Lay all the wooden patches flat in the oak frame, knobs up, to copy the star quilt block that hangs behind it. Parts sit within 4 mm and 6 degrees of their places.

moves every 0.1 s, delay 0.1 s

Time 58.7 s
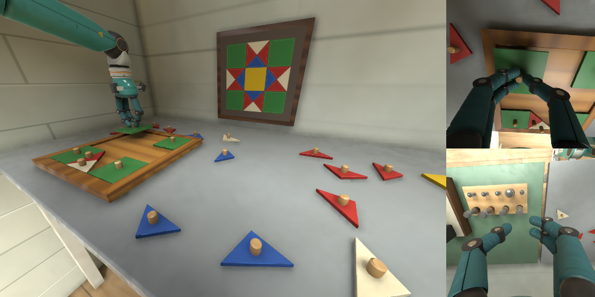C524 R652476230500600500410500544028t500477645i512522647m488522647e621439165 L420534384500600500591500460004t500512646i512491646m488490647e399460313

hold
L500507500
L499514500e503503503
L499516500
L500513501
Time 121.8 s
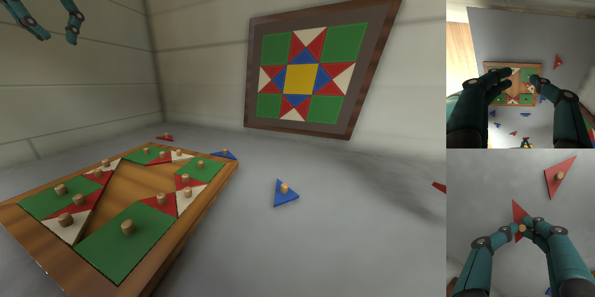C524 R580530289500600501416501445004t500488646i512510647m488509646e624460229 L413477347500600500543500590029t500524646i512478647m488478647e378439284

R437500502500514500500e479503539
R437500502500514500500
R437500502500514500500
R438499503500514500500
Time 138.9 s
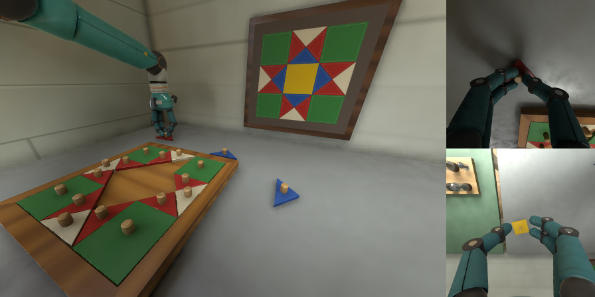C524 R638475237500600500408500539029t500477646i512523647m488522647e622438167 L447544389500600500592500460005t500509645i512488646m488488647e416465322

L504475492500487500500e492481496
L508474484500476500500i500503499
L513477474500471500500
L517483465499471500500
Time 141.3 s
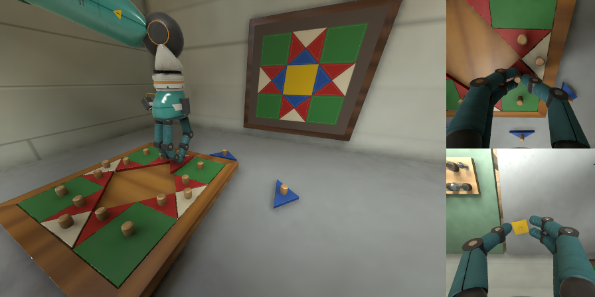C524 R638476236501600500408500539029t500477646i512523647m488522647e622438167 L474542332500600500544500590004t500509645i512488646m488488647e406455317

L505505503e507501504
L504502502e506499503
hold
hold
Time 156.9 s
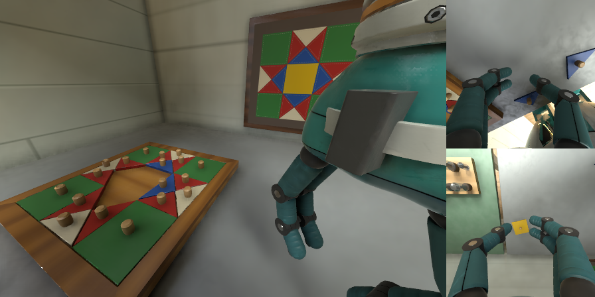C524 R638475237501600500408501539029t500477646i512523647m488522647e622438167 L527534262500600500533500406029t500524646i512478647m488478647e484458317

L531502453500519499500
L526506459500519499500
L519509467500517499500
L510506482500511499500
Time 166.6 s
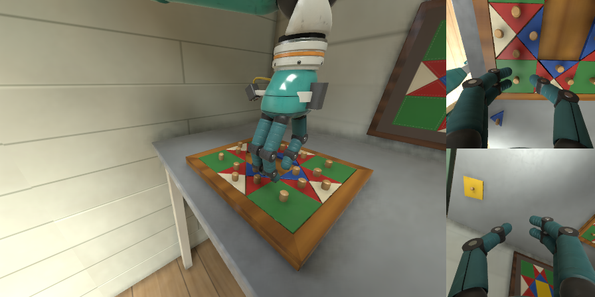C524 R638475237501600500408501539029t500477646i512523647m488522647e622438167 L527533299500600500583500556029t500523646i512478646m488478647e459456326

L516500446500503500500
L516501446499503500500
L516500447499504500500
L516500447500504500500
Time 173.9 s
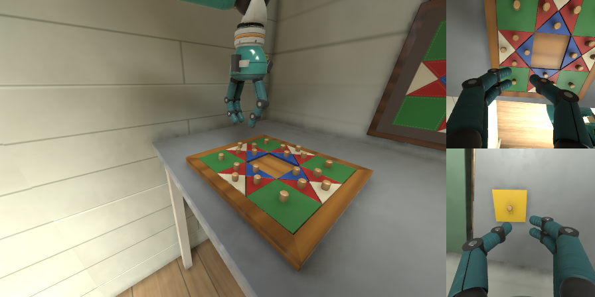C524 R684529204499600500421499561029t500477646i512523647m488522647e625446168 L511515340500600501561500421029t500524646i512477647m488478647e435449325

R510519492500503499500 L459450494
R503506498 L457452493
L454455493
L451458493499500500500
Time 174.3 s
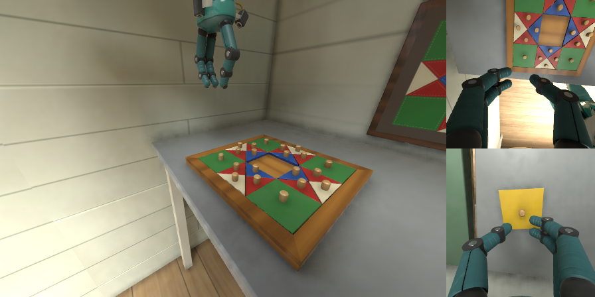C524 R688535201500600500423500564029t500477646i512523647m488522647e626448170 L493494338500600501561500421029t500524646i512477647m488478647e417440318

L451464493e459487476
L451470493
L455479493
L462486494
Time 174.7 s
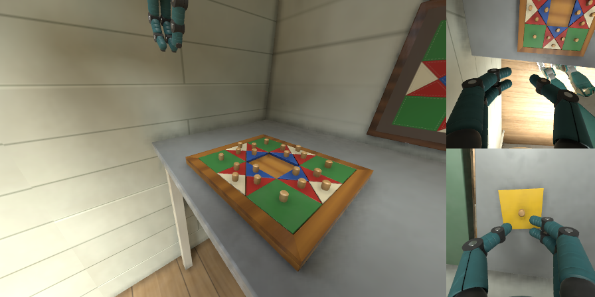C524 R688535201500600500423500564029t500477646i512523647m488522647e626448170 L472479335501600500561500421029t500524646i512477647m488478647e400436308

L478493497
L493498500
hold
hold
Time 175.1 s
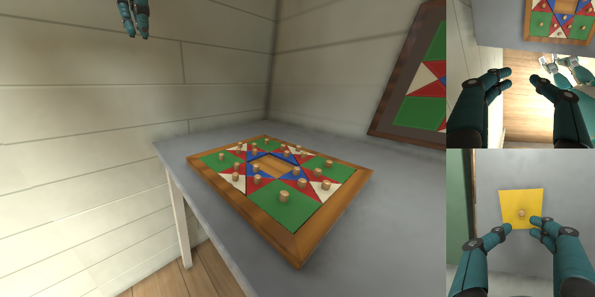C524 R688535201500600500423500564029t500477646i512523647m488522647e626448170 L464476333501600500561500421029t500524646i512477647m488478647e396437305

R496511495t500505500i500496500m500495500
R492521491i500495500
R495522493t500505500i500495500m500495500
R498517497t500505500i500495500m500495500
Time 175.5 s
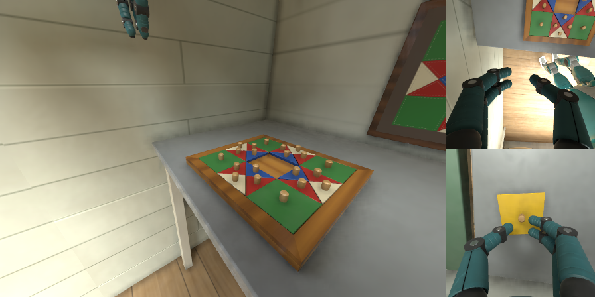C524 R686541199500600500423500564021t500481646i512519647m488519647e626449170 L464476334500600500561500421029t500524646i512477647m488478647e396437305

R500510499t500505500i500495500m500495500
Rt500505500i500495500m500495500
Rt500505500i500495500m500494500
Rt500505500i500495500m500494500
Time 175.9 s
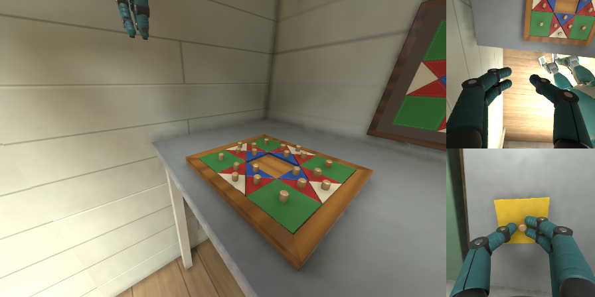C524 R686545198500600500423500564010t500487646i512514647m488513647e626450171 L464476334500600500561500421029t500524646i512477647m488478647e396437305

Rt500505500i500494500m500494500
Rt500500499i500494500m500500499
Rt500503498i500498498m500497498
R500499500t500505498i500498498m500496498
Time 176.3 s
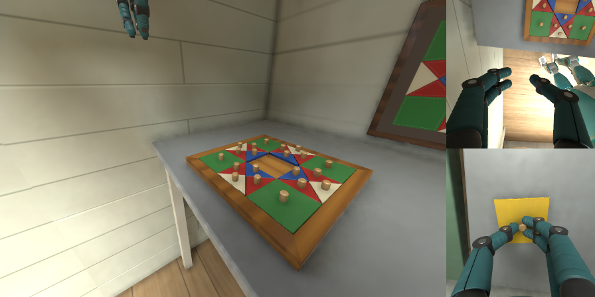C524 R686544198500600500423500564005t500488646i512509648m488510647e626450171 L464477334500600500561500421029t500524646i512477647m488478647e396437305

R500490501i500500499
R499480502i500499499m500497499
R492472507500501500500i500498499
R483469515500502500500
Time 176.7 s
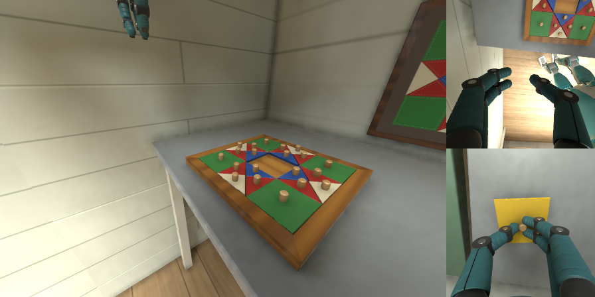C524 R685539199500600500423500564004t500489646i512511647m488510647e625446168 L464476334500600500561500421029t500524646i512477647m488478647e396437305

R472476525500502500500
R462485533500502500500
R456493539
R454498541500502500500
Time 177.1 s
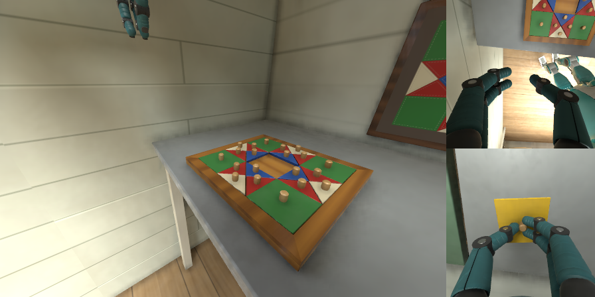C524 R671530211501600500425500566004t500490646i512511647m488510647e621440164 L464477334500600500561500421029t500524646i512477647m488478647e396437305

R453501541500502501500
R453501542500502501500
R452500543500502501500
R452500542500502500500
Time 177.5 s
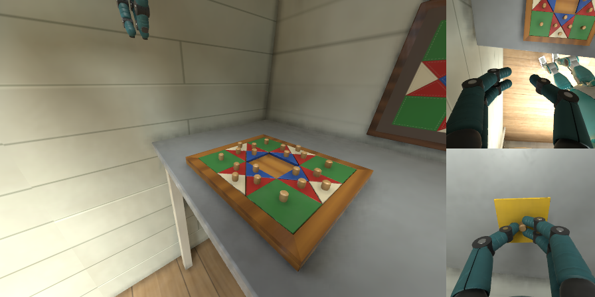C524 R651530229500600500427501568004t500490646i512511647m488510647e623442167 L464477334500600500561500421029t500524646i512477647m488478647e396437305

R453500542501502500500
R454500541501502501500
R453500541500502501500e512517531
R453500542500502500500
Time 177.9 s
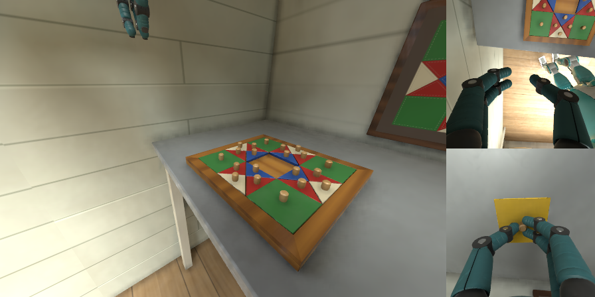C524 R630530247500600500429500570004t500490646i512511647m488510647e628449178 L464476334500600500561500421029t500524646i512477647m488478647e396437305

R452499543500502500500 L500500500
R452501541500502501500
R453500541501502500500
R453500541501502500500e498517555
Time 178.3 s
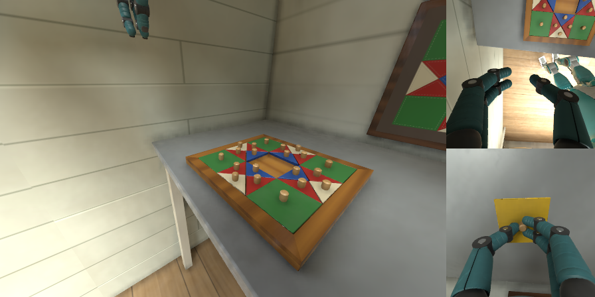C524 R609530265500600500431500572004t500490646i512511647m488510647e631458198 L464476334500600500561500421029t500524646i512477647m488478647e396437305

R452500542500502500500e494515557
R453500542500502500500e489515557
R453500541501502500500e483514557
R453501541500502500500e478512557
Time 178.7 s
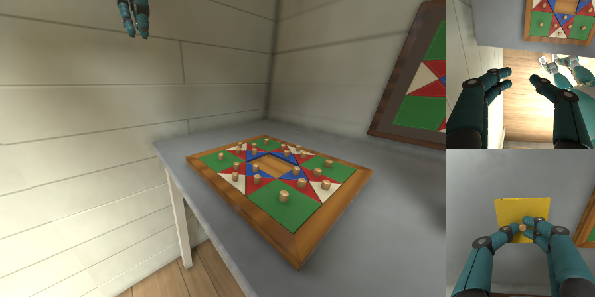C524 R588530283500600500433500574004t500490646i512511647m488510647e626465223 L464476333500600500561500421029t500524646i512477647m488478647e396437305

R453500542500502500500e474510555
R452500542501502500500e469509553
R452500541501502500500e465507549
R453500541e460504546
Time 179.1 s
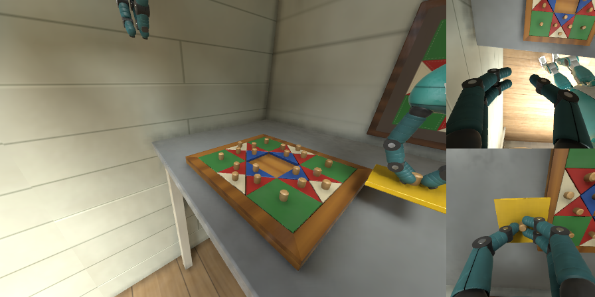C524 R567529301500600500435500576004t500490646i512511647m488510647e613468246 L464476334500600500561500421029t500524646i512477647m488478647e396436305

R453500542501502500500
R453500542
R455501539501502500500
R458502537501502500500
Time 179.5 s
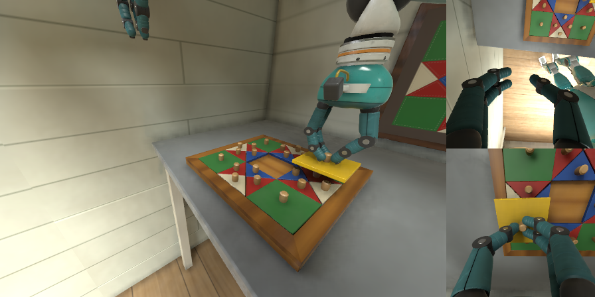C524 R546530319500600500437500578004t500490646i512511647m488510647e592470264 L464477333500600500561500421029t500524646i512477647m488478647e396437305

R465507531501502501500
R472510525
R485507514501501500500
hold
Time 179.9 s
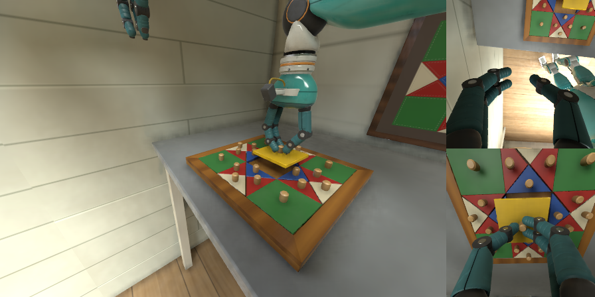C524 R532533331499600499439500580004t500490646i512511647m488510647e576472271 L464477333500600500561500421029t500524646i512477647m488478647e396437305

R500500500
hold
hold
hold
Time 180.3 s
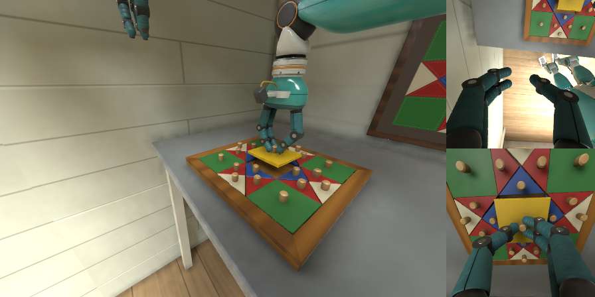C524 R532533331500600500440500580004t500490646i512511647m488510647e576472271 L464477333500600500561500421029t500524646i512477647m488478647e396437305

R500509500500499500500
R499517500500498500500e497506501
R499518500e497506501
R500513500500499500500
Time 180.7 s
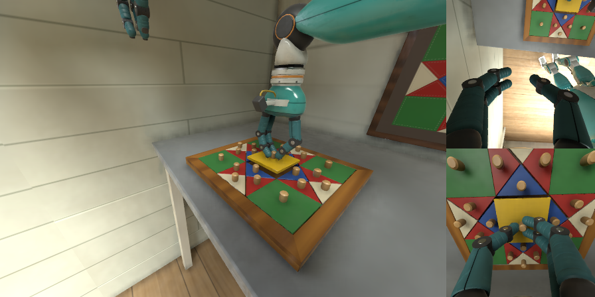C524 R531538332500600500439500579004t500490646i512511647m488510647e575474271 L464477334500600500561500421029t500524646i512477647m488478647e396437305

R501509500
R500505500
R500502500
hold
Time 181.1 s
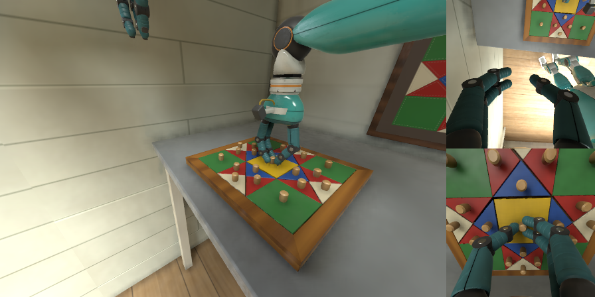C524 R532541332500600500438500579004t500490646i512511646m488510647e575476271 L464477334500600500561500421029t500524646i512477647m488478647e396437305

hold
Rt500502499i500498499m500498499
R500500500t500501500i500500501m500500501
Rt500498500i500502500m500502500
Rt500497500i500503500m500503500
R500500500t500496500i500504500m500504500
R500497500t500492500i500508500m500508500
R500487500t500485500i500515500m500515500
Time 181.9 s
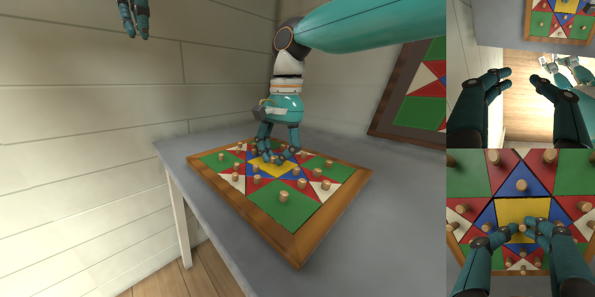C524 R532541332500600500438500579014t500484646i512515647m488515647e575476271 L464477333500600500561500421029t500524646i512477647m488478647e396437305

R499477501t500479500i500522500m500521500
R497469502t500475500i500526500m500525500
R494463503t500479499i500521499m500522499
R492457505i500513499m500514499
